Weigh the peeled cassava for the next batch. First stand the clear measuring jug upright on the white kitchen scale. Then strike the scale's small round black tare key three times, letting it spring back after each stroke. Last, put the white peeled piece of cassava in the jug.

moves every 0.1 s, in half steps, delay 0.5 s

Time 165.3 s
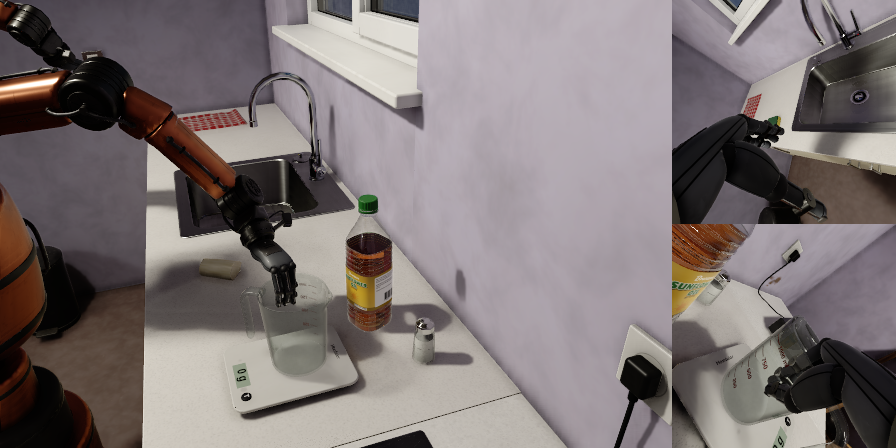C527 R471639448514596475553471420000t515533604i518543606m504539604r490541602e398547468 L339575585501600500464500407081t513510603i518411604m503411605r489410602e255503565

Rt499510496i499493497m499498499r500499499
Rt500499500i500501500m501501500r500501500
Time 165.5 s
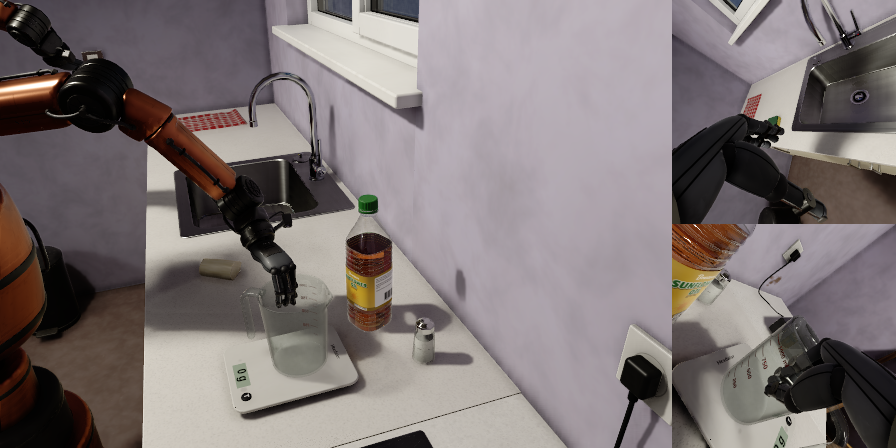C527 R471639448514596475553471420000t515533604i518543606m505540604r490541602e398547467 L338575585501600500464500407081t513510603i518411604m503411605r489410602e255503565

R500494500t500497500i500503500m502503500r500504500
R498492501t500496500i500506500m502505500r500505500
R498484501t498485500i500518499m502516501r500520500
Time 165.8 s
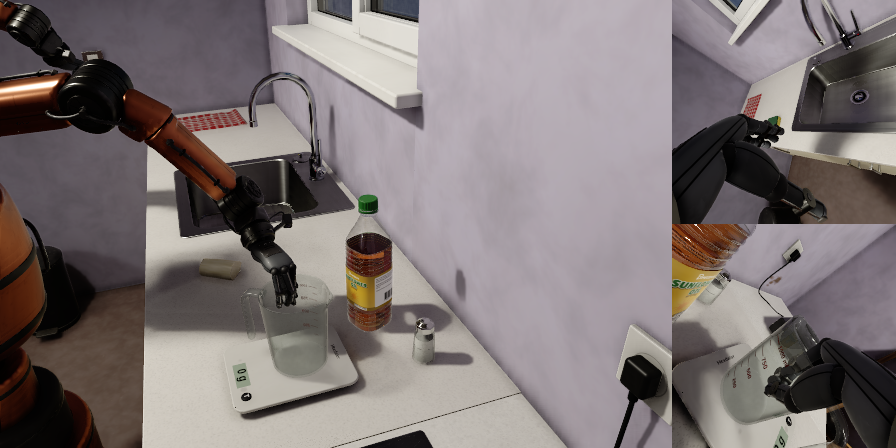C527 R471639448514596475553471420000t515533604i518542606m506540604r490541602e398547467 L339575585501600500464500407081t513510603i518411604m503411605r489410602e255503565

R498472501t497484500i500519500m499513501
R497450502t498491500i500513500m497512500r500513500
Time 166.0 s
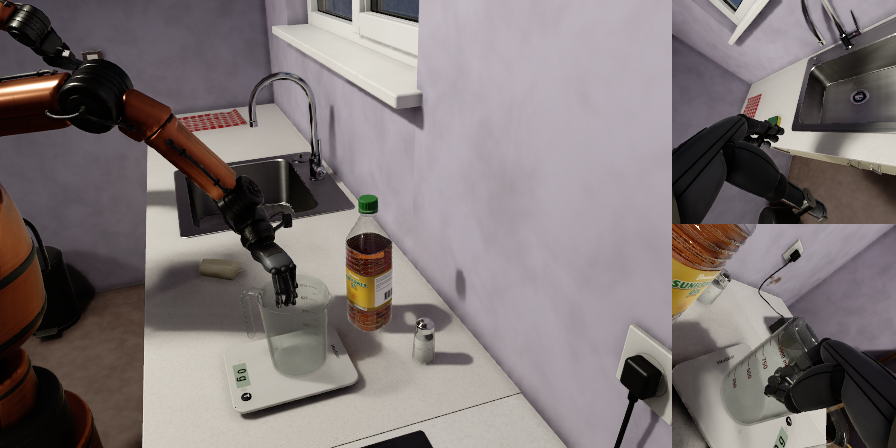C527 R471639448514596475553471420000t515532604i517543606m506540604r490541602e398547467 L339575585501600500464500407081t513510603i518411604m503411605r489410602e255503565

R497432502500498500500t499498500m497506500
R493418495500492500500t500502500
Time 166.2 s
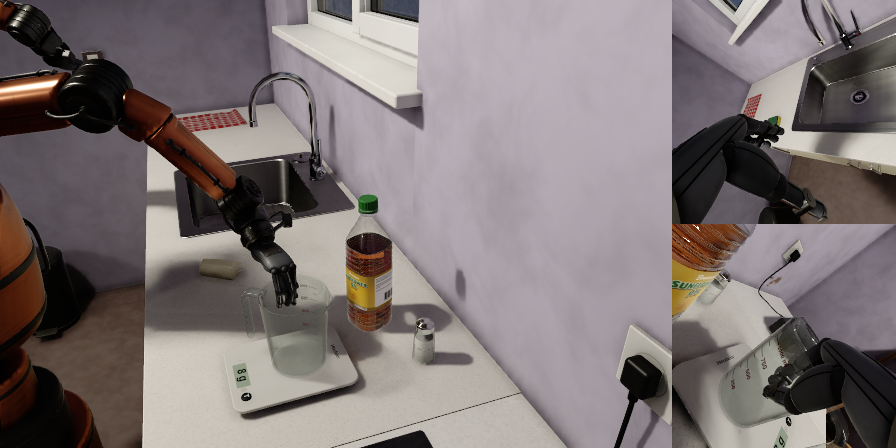C527 R472639448514596475553471420001t515530604i518544606m507542604r490542602e398547467 L339575585501600500464500407081t513510603i518411604m503411605r489410602e255503565

R485416481501486502500m498502500
R474434455501480502500t500501500
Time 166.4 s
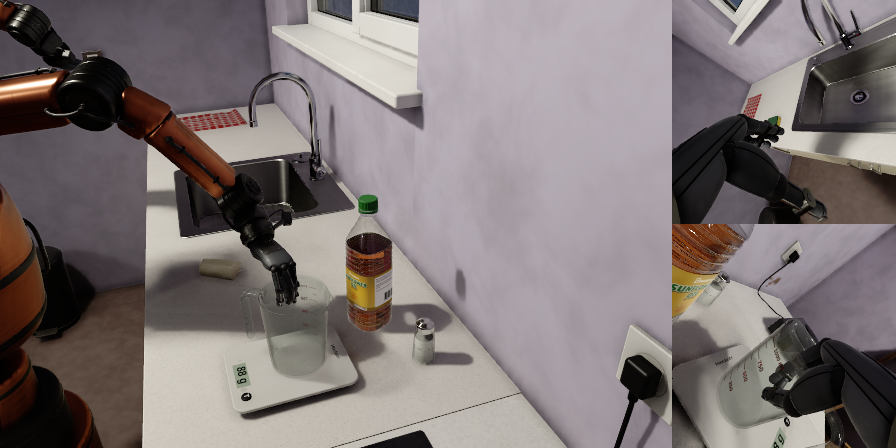C527 R471637448514596475553471420009t515526604i518548605m508547605r490548602e397546467 L339575585501600500464500407081t513510603i518411604m503411605r489410602e255503565

R466460432503474501500
R460494417502474499500e467462450
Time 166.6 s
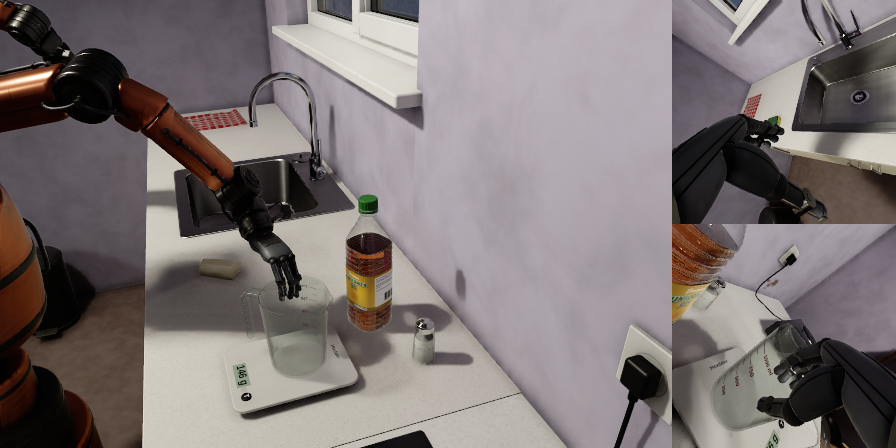C527 R471632448514596475553471420030t513516604i518560605m506557605r490560602e396542467 L339575585501600500464500407081t513510603i518411604m503411605r489410602e255503565

R458524409502476499500e477490442
R461550414503478501500e486514439
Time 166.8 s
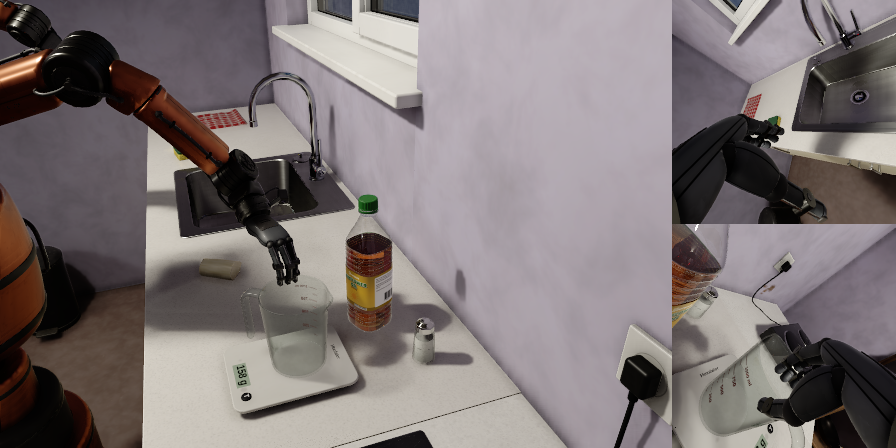C527 R471624448515596475555471422031t513517604i518561605m505560605r490561602e394534466 L339575585501600500464500407081t513510603i518411604m503411605r489410602e255503565

R465564421501480502500e490534434
R472578433501480502500e494552428
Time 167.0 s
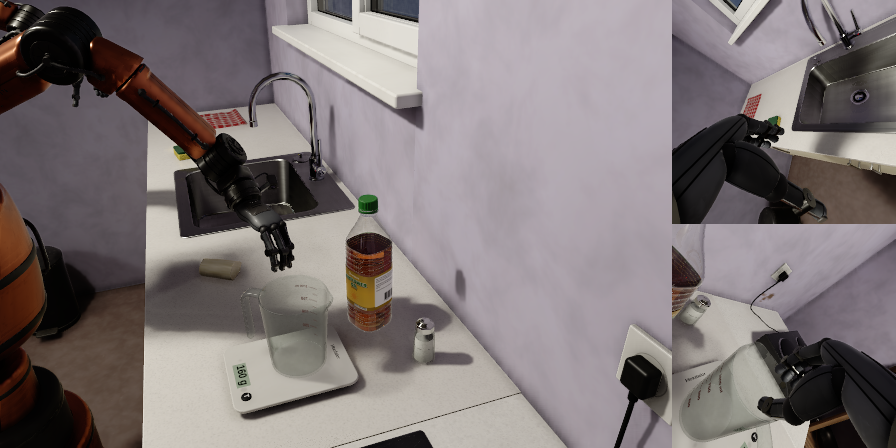C527 R468616444516596477561472426031t513517604i518561605m504560605r490561602e390525463 L338575585501600500464500407081t513510603i518411604m503411605r489410602e255503565

R477588447502478499500
R482594460502478499500
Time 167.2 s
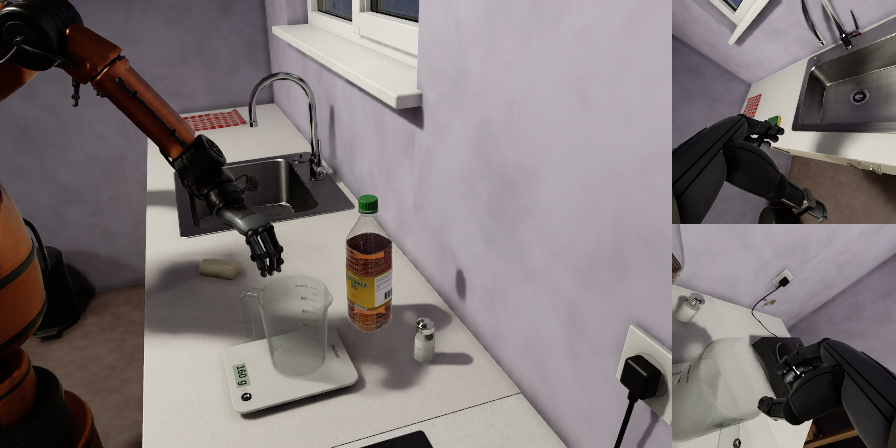C527 R464615435519596479568472433031t513518604i518561605m503560605r490561602e386520458 L338575585501600500464500407081t513510603i518411604m503411605r489410602e255503565

R488592475502480499500
R495570487502486499500
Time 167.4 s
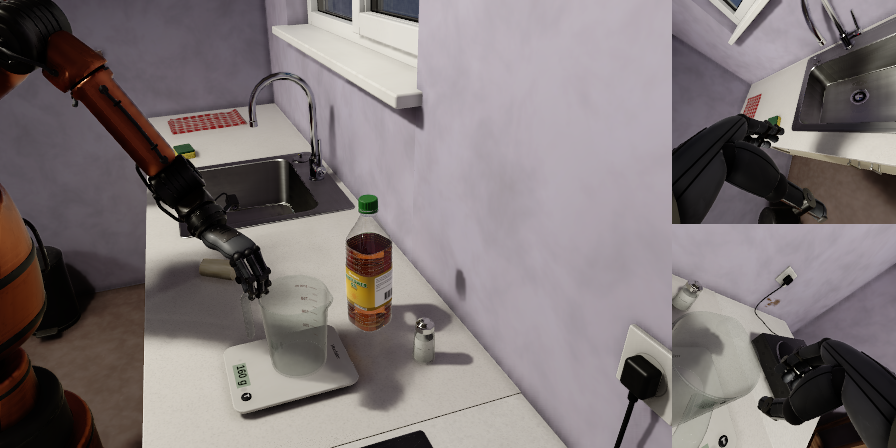C527 R459620425520596482574473438031t513518604i518561605m503560605r490561602e384521451 L338575585501600500464500407081t513510603i518411604m503411605r489410602e255503565

R497546495500490500500
R499522498
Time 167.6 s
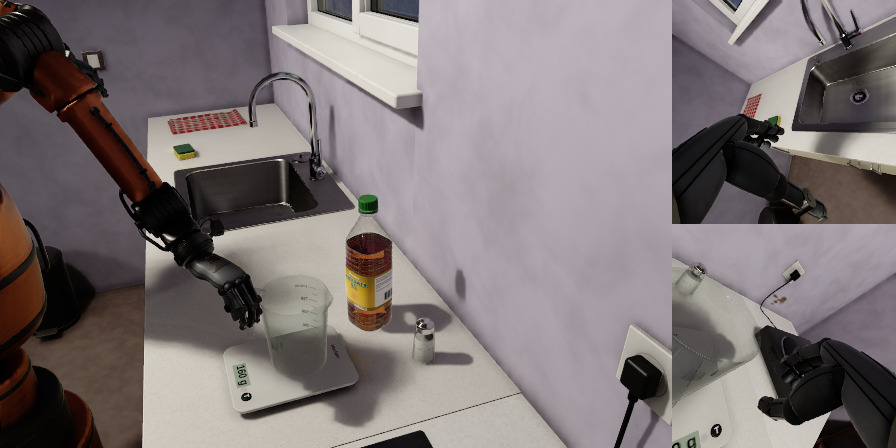C527 R456628418520597484579474444031t513518604i518561605m503560605r490561602e384527443 L338575585501600500464500407081t513510603i518411604m503411605r489410602e255503565

hold
hold
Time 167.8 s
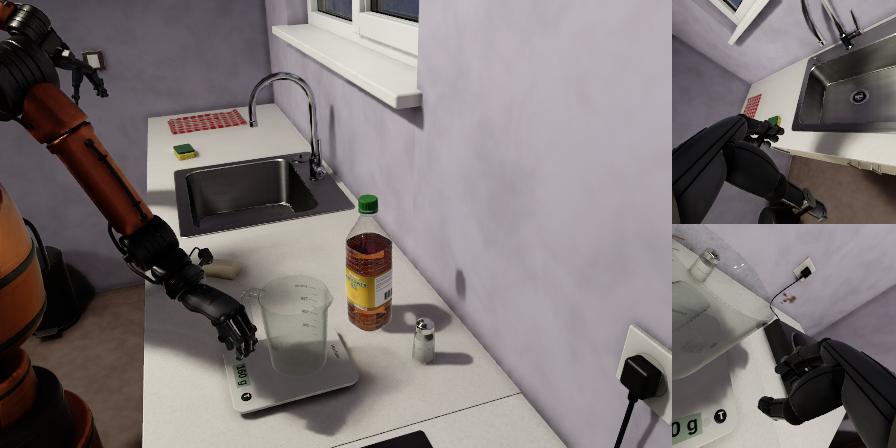C527 R454639413522597486583474450031t513518604i518561605m503560605r490561602e383535436 L338575585501600500464500407081t513510603i518411604m503411605r489410602e255503565

hold
Rt512504500i500509501m500504501r500501500
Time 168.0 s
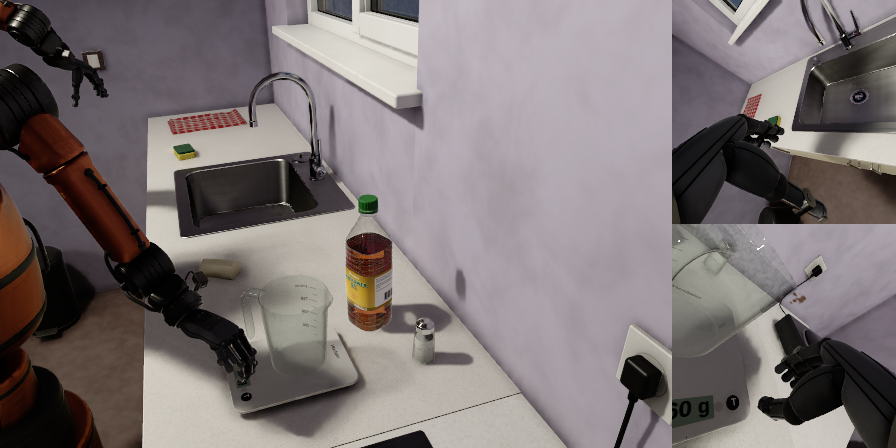C527 R453648411523597488586474455031t513518604i518561605m503560605r490561602e383543432 L339575585501600500464500407081t513510603i518411604m503411605r489410602e255503565

Rt533522494i502527498m500519503r499510501
Rt543539481i503547486m500547496r498533498
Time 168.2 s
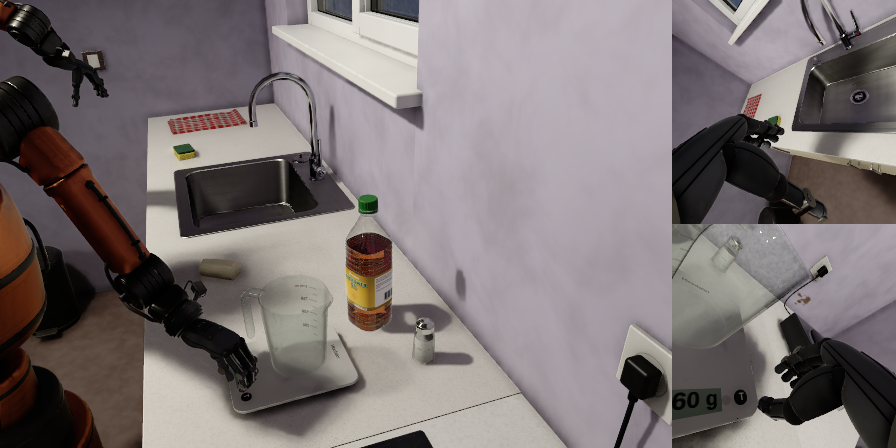C527 R453651411523597489587474457031t513518604i518561605m503560605r490561602e382546430 L339575585501600500464500407081t513510603i518411604m503411605r489410602e255503565

Rt532552467i504546479m500559483r497547489
Rt503554461i503530482m500547479r497548480
Rt489537473
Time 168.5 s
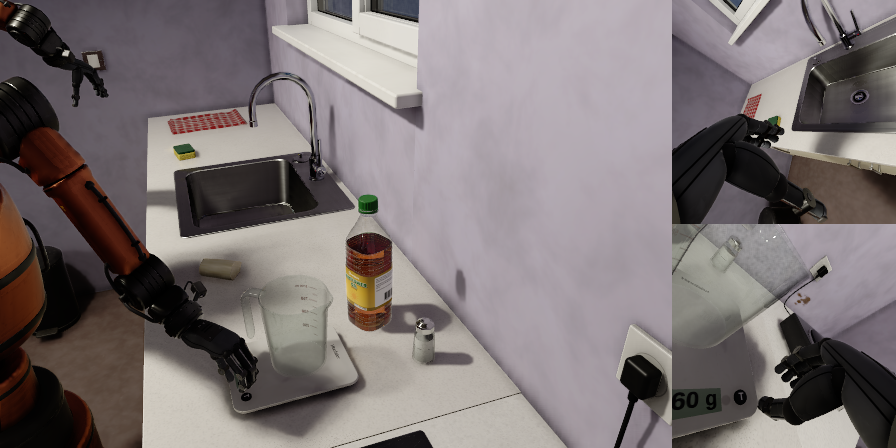C527 R453651411523597489587474457031t513518604i518561605m503560605r490561602e382546430 L338575585501600500464500407081t513510603i518411604m503411605r489410602e255503565

Rt488518486i501506494m500504496r499509493
Rt495501501i497494506m500492507
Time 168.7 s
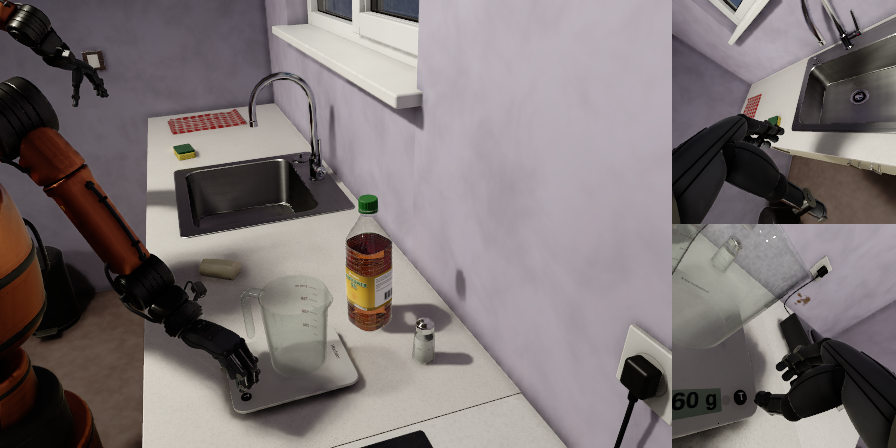C527 R453651411523597489587474457034t526522605i518571606m503566607r489563603e382546430 L338575585501600500464500407081t513510603i518411604m503411605r489410602e255503565

Rt498488509i492469519m500460517r501477513
Rt492476512i492440523m501425501r503442510
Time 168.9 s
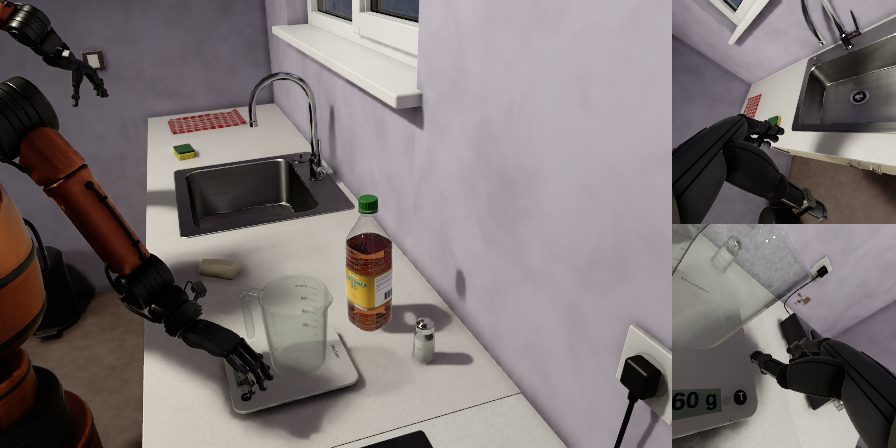C527 R453650411523597489587474457040t557551590i521604596m503603604r488590602e382546430 L338575585501600500464500407081t513510603i518411604m503411605r489410602e255503565

Rt481466507i496433513m502424473r505422481
Rt474463497i499453502m502450460r505439460
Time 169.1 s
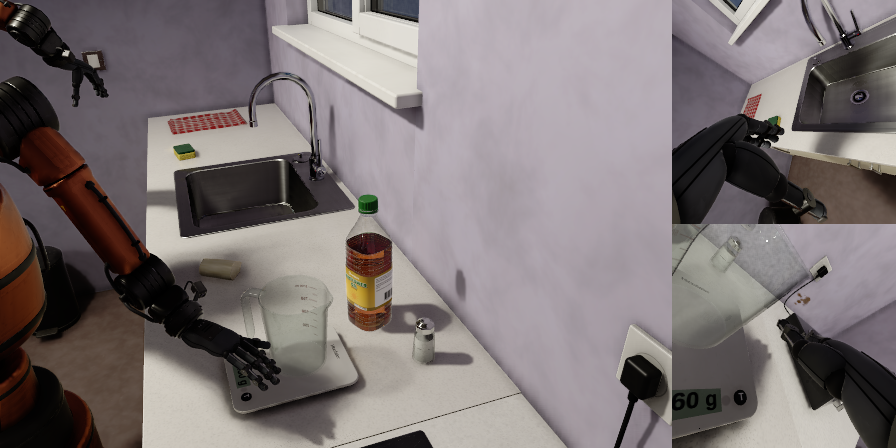C527 R453650411523597489587474457026t555582565i522616586m503625589r486617587e382546430 L338575585501600500464500407081t513510603i518411604m503411605r489410602e255503565

Rt479472496i500479498m501483471r503472460
Rt488485496i500494499r501495479
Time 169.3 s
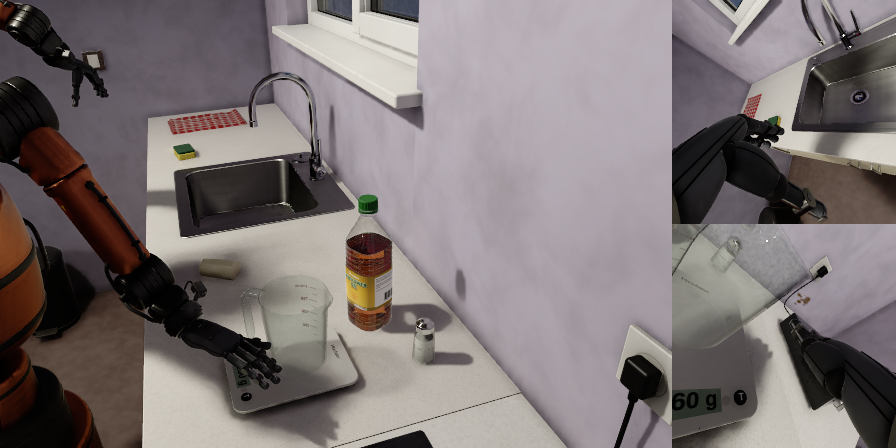C527 R453650411523597488587474457021t549586563i522617585m503623591r486617587e382546430 L338575585501600500464500407081t513510603i518411604m503411605r489410602e255503565

Rt494493497i500497499m500499495
R500502500t497498499i500497499m500500496r500500497
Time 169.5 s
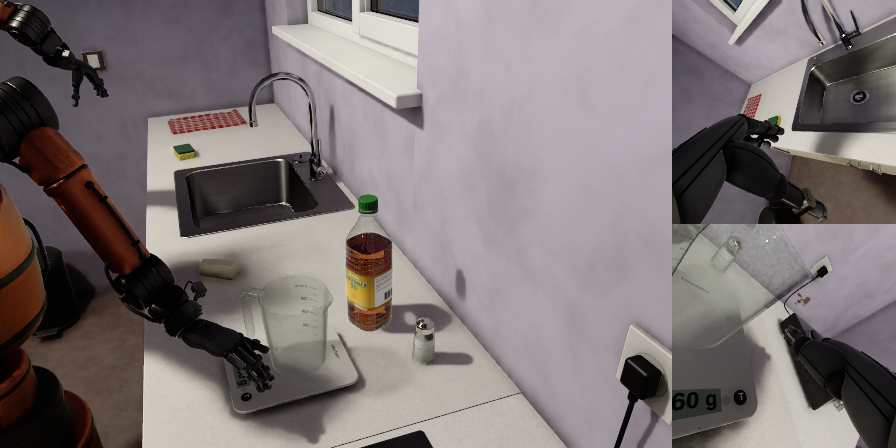C527 R453650411523597488587474457000t546576572i515590603m503586605r487594599e382546430 L338575585501600500464500407081t513510603i518411604m503411605r489410602e255503565

R502512503t498498498i500496499
R503524505i500498500
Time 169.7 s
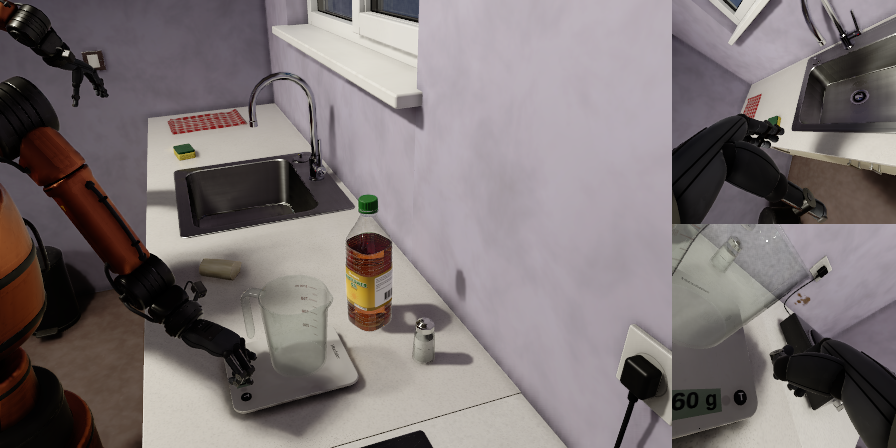C527 R453650411523597488587474457000t531555573i514549607m505540577r491538577e382546430 L338575585501600500464500407081t513510603i518411604m503411605r489410602e255503565

R503528505
R503530505
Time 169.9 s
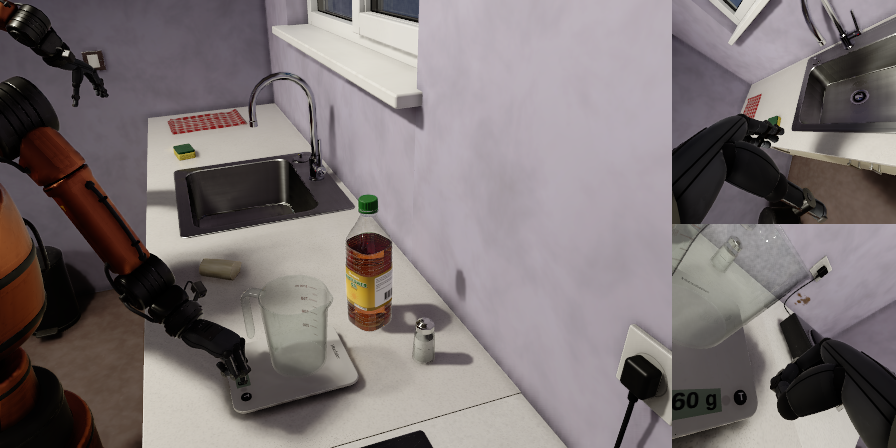C527 R453650411523597488587474457000t521540570i514545606m505537566r492533559e382546430 L338575585501600500464500407081t513510603i518411604m503411605r489410602e255503565

R502530503
R501530502
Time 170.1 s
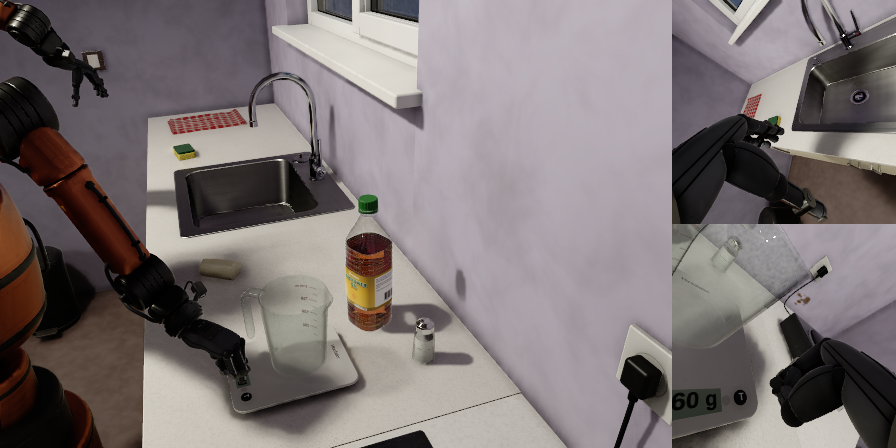C527 R453651411523597489587474457000t519539568i514542605m505537564r492533556e382546430 L338575585501600500464500407081t513510603i518411604m503411605r489410602e255503565

R500530500e499534494
R500528500
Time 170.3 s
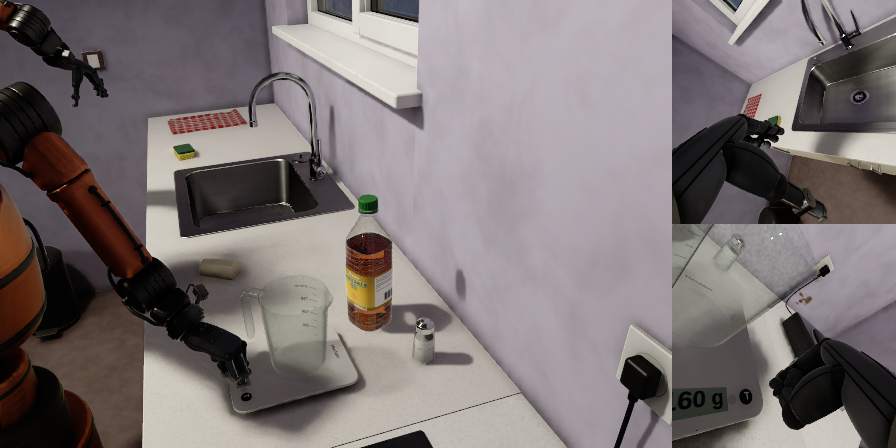C527 R453653412523597489587474457000t518538568i514541605m505537563r492533556e383549431 L338575585501600500464500407081t513510603i518411604m503411605r489410602e255503565

R497520499i500502501
R497516502i500502501
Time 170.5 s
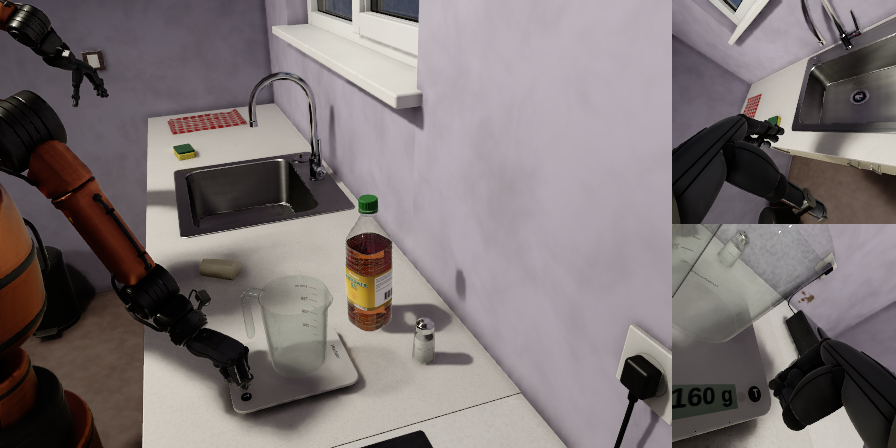C527 R454657412523597489587474457000t518537567i515539604m505537563r492533556e384552431 L339575585501600500464500407081t513510603i518411604m503411605r489410602e255503565

R498498501i500502501
R498480501i499502501
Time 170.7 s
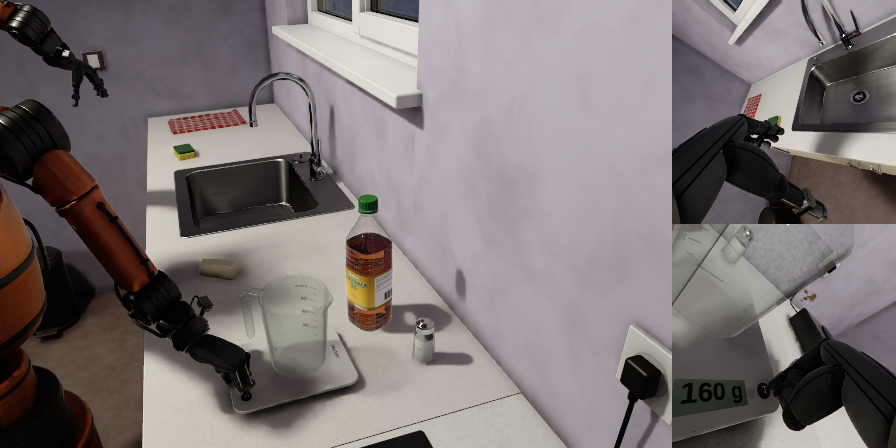C527 R454660413523597489587474457000t518537567i515539604m505537563r492533556e384555431 L338575585501600500464500407081t513510603i518411604m503411605r489410602e255503565

R500478500
R499480498
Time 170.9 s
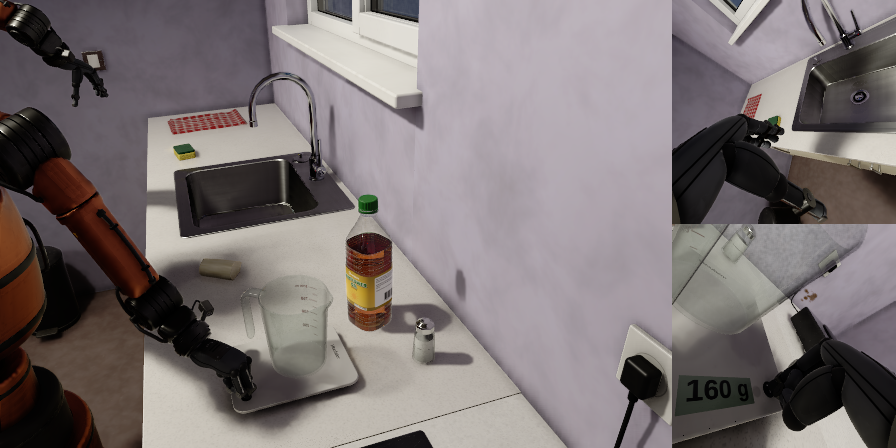C527 R454662413524596488586473457000t518537567i515538604m505537563r492533556e384557430 L338575585501600500464500407081t513510603i518411604m503411605r489410602e255503565

R497502499
R500522500
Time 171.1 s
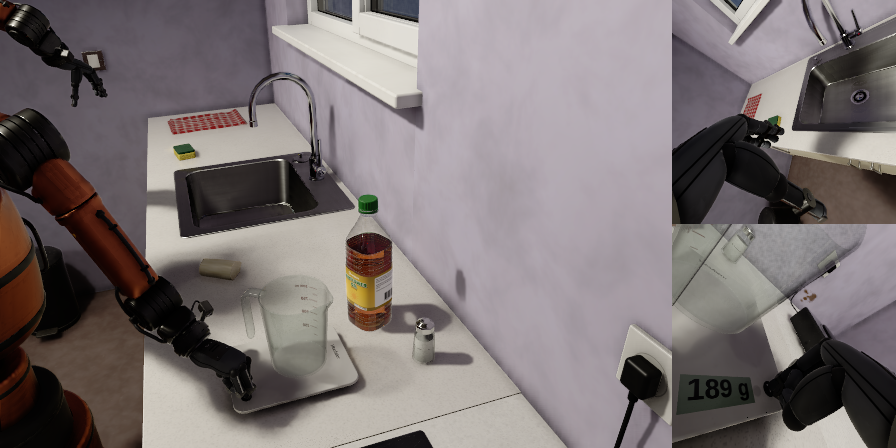C527 R454662413524596488586473457000t518537567i515539604m505537563r492533556e384558430 L338575585501600500464500407081t513510603i518411604m503411605r489410602e255503565

R500530500
R500526500
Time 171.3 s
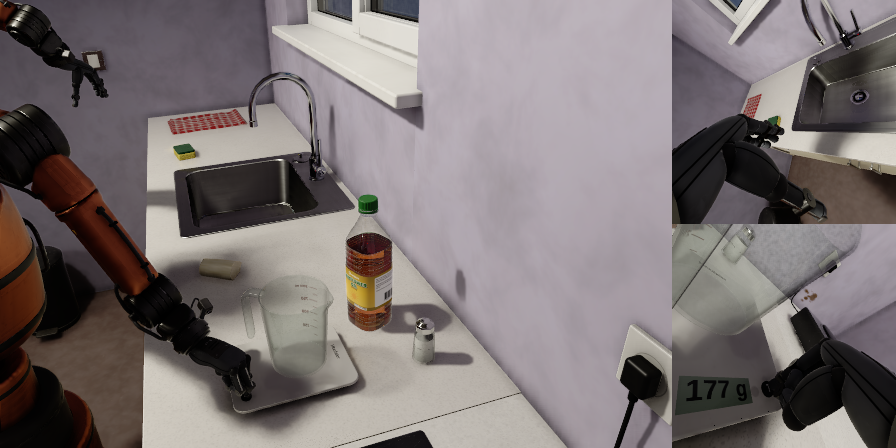C527 R454660413523597489587474457000t518537567i515540605m505537563r492533556e384555430 L339575585501600500464500407081t513510603i518411604m503411605r489410602e255503565

R497520502i500501501
R498516501
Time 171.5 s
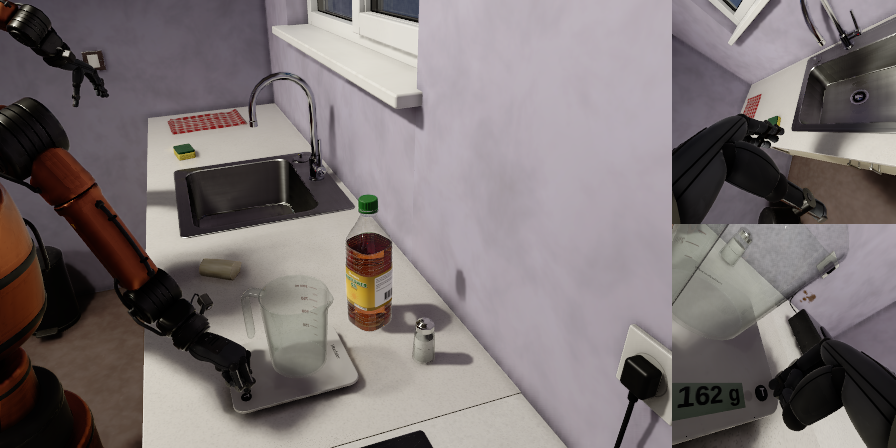C527 R454658413523597489587474457000t518537567i515540604m505537563r492533556e384553431 L339575585501600500464500407081t513510603i518411604m503411605r489410602e255503565

R500498500i500502501
R498482501i500501500
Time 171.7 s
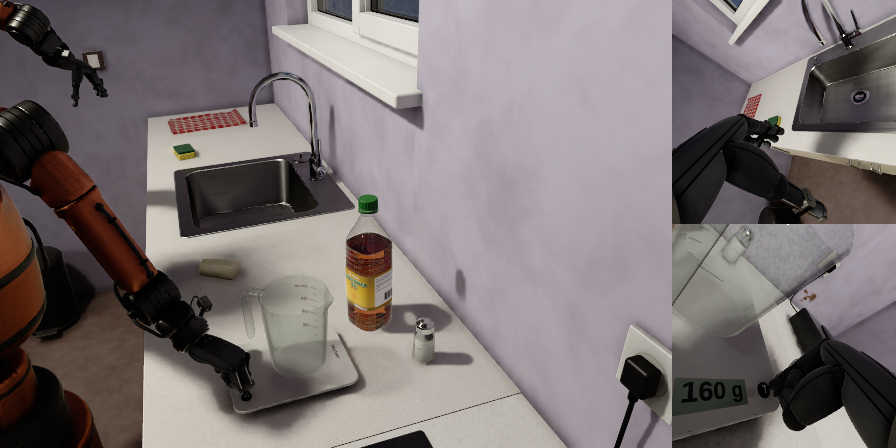C527 R454660413523597489587474457000t518537567i515540604m505537563r492533556e384555431 L338575585501600500464500407081t513510603i518411604m503411605r489410602e255503565

R498478501i500501500
R500480500
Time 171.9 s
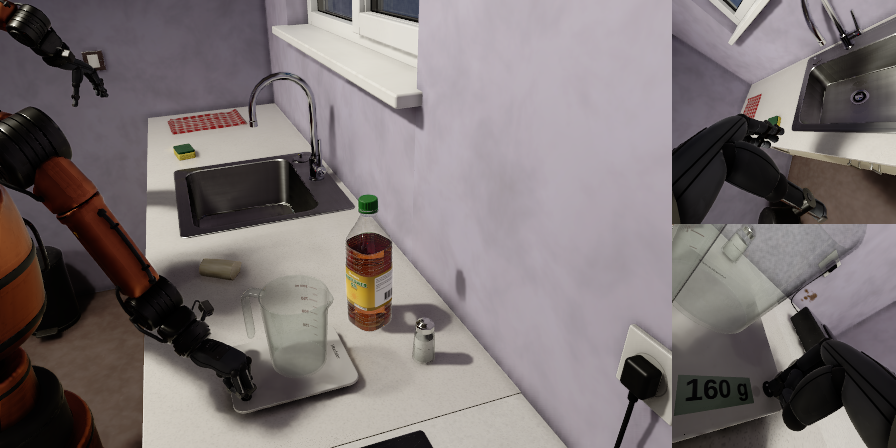C527 R454662412524596488586473457000t518537567i515538604m505537563r492533556e384557431 L338575585501600500464500407081t513510603i518411604m503411605r489410602e255503565

R498500501
R500520500i500501501
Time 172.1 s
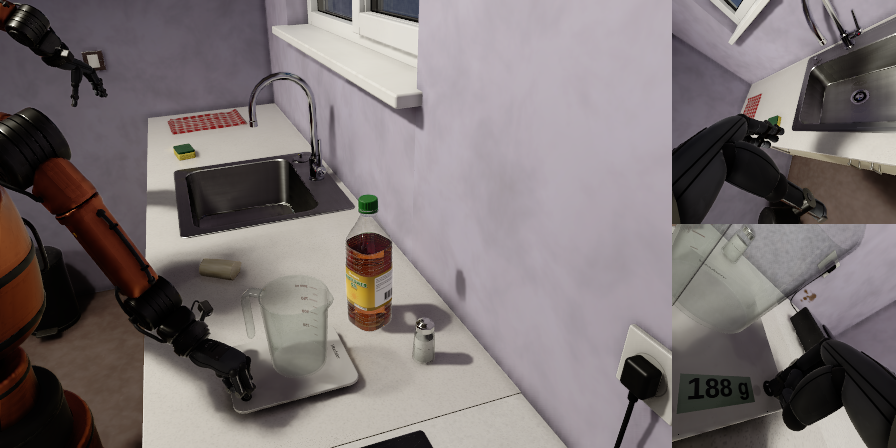C527 R454661413524596488586473457000t518537567i515539604m505537563r492533556e384557431 L338575585501600500464500407081t513510603i518411604m503411605r489410602e255503565

R500530500
R500528500
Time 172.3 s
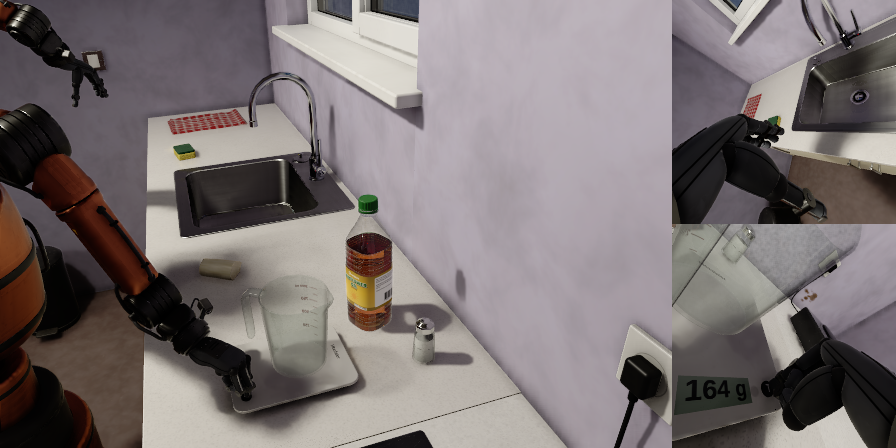C527 R454660413523597489587474457000t518537567i515541605m505537563r492533556e384555431 L339575585501600500464500407081t513510603i518411604m503411605r489410602e255503565

R497522502i499502501
R497516502i499504501
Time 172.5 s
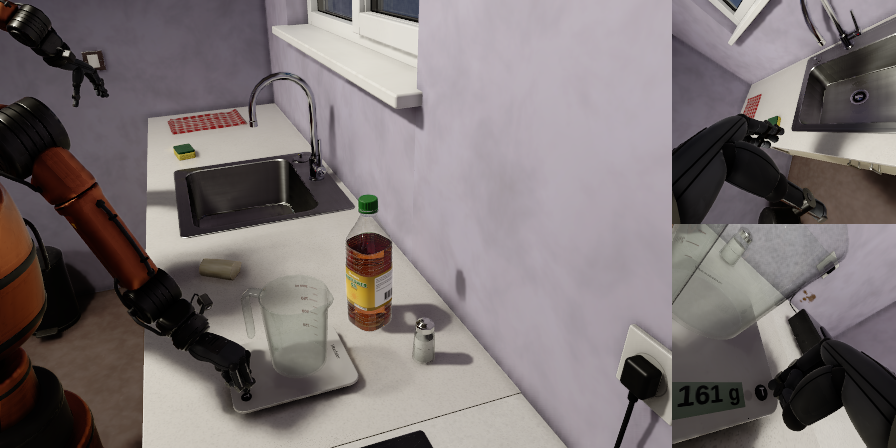C527 R454658413523597489587474457000t518537567i515538604m505537563r492533556e384553431 L339575585501600500464500407081t513510603i518411604m503411605r489410602e255503565

R498500501e493494492
R499478498e495474496
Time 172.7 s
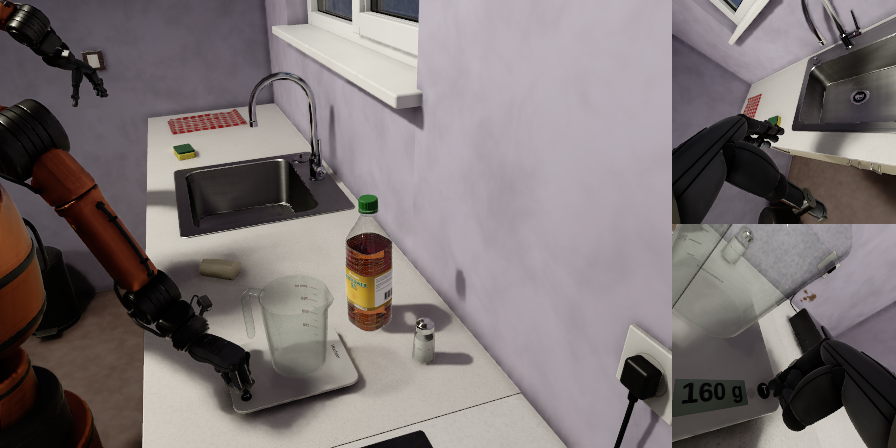C527 R454660413523597489587474457000t518537567i515539604m505537563r492533556e384555431 L338575585501600500464500407081t513510603i518411604m503411605r489410602e255503565

R493456492i499503501e495454498
R489434488i500501500e487440493
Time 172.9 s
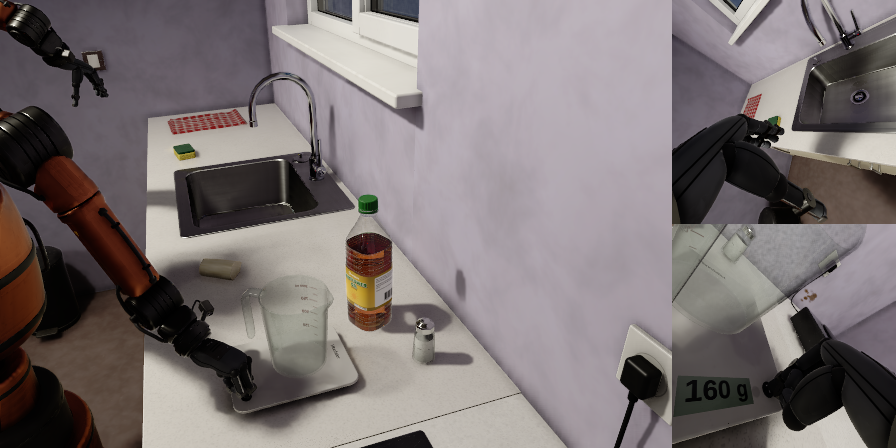C527 R454661412524596488586473457000t518537567i515537603m505537563r492533556e384557431 L338575585501600500464500407081t513510603i518411604m503411605r489410602e255503565

R481416483i500502501
R479402480
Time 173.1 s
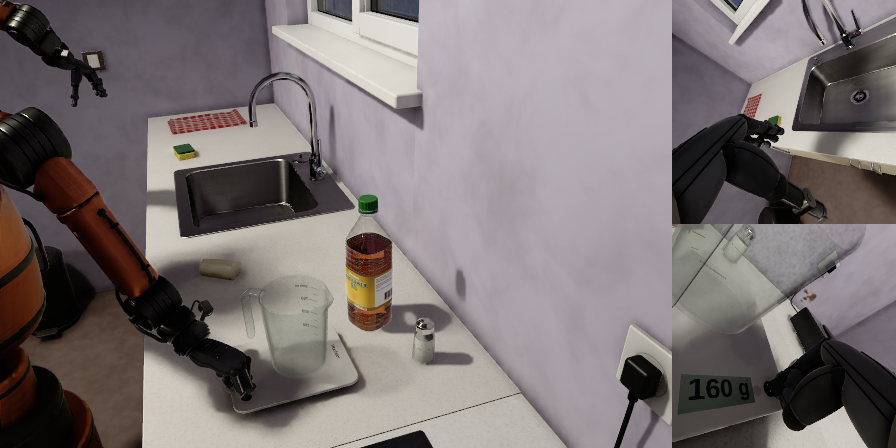C527 R454661413524596488586473457000t518537567i515538604m505537563r492533556e384557431 L338575585501600500464500407081t513510603i518411604m503411605r489410602e255503565

R483412482i500501500
R486434487i500501500
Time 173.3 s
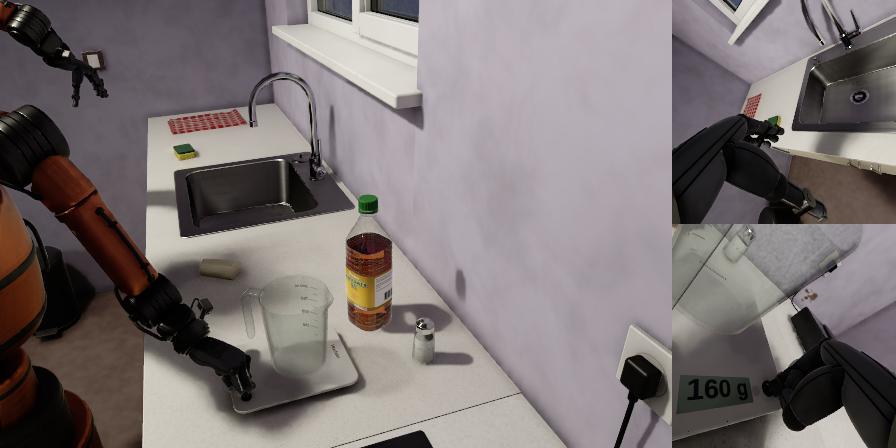C527 R454660413523597489587474457000t518537567i515538604m505537563r492533556e384555430 L339575585501600500464500407081t513510603i518411604m503411605r489410602e254504565

R492464493
Ri500501500
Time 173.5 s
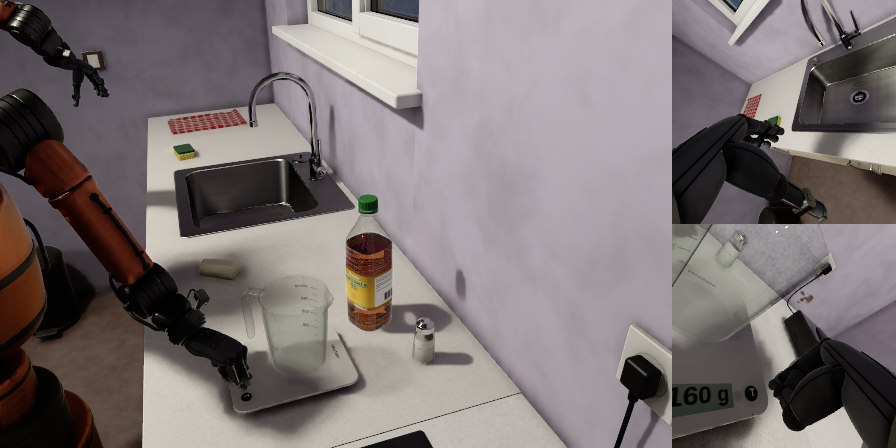C527 R453653411523597488587474457000t518537567i515539604m505537563r492533556e382548430 L339575585501600500464500407081t513510603i518411604m503411605r489410602e255503565

hold
hold
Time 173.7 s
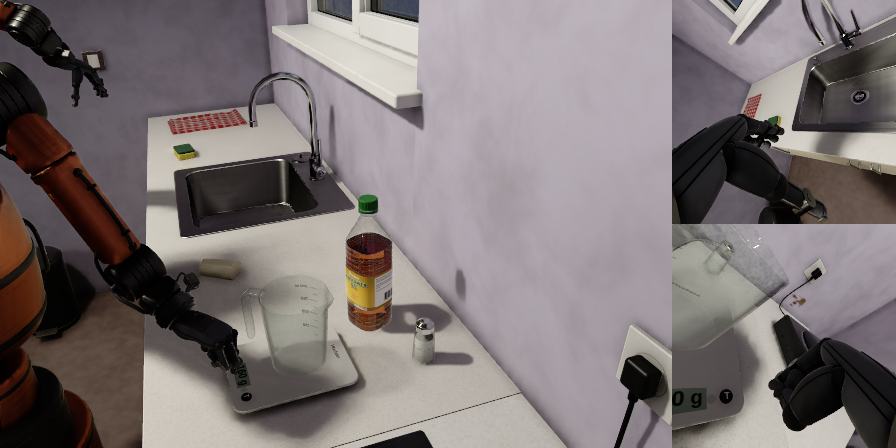C527 R451642409523597488587474457000t518537567i515540604m505537563r492533556e379538430 L338575585501600500464500407081t513510603i518411604m503411605r489410602e254503565

hold
R500498500i500501500
